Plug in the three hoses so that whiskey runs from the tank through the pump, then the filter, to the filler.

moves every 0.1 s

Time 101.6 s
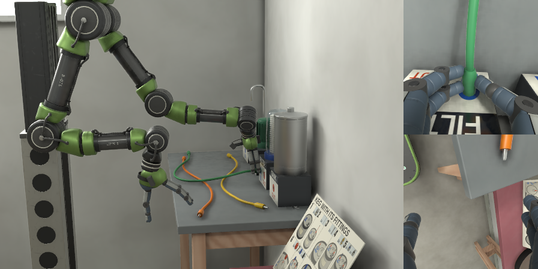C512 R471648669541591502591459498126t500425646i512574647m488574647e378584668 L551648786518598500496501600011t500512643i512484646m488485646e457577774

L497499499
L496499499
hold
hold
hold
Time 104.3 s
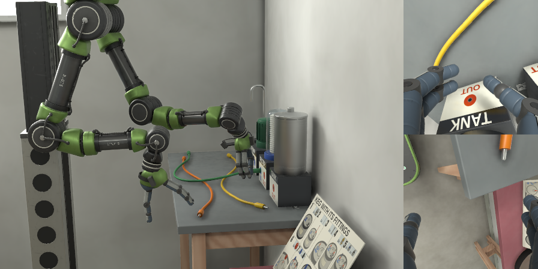C512 R472648669541591502591459498126t500425646i512574647m488574647e378584668 L541638733516598492543500590031t500525646i512477647m488476647e446581759

L508504430500519500500
L510509437500519500500
L511515455499516500500
L511518474499512500500
L508515490
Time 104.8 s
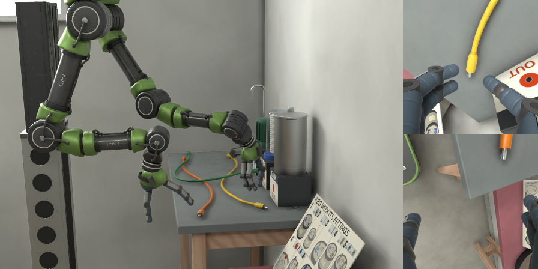C512 R471648669541591502591459498126t500425646i512574647m488574647e378584668 L545642710513599489563500578031t500525646i512477647m488476647e454574748

L504508498499503500500
hold
hold
hold
L500509501500501500500
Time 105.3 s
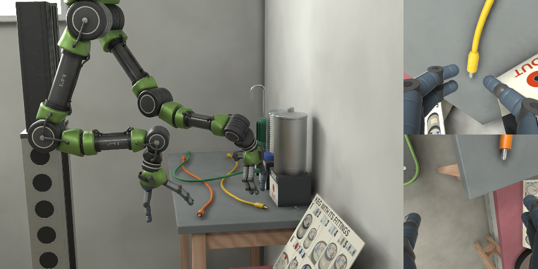C512 R471648669541591502591459498126t500425646i512574647m488574647e378584668 L546644709513598488565501576031t500525646i512477647m488476647e456572747

L501518501
L502529502
L501533502500501500500
L500530502500501499500
L499523501
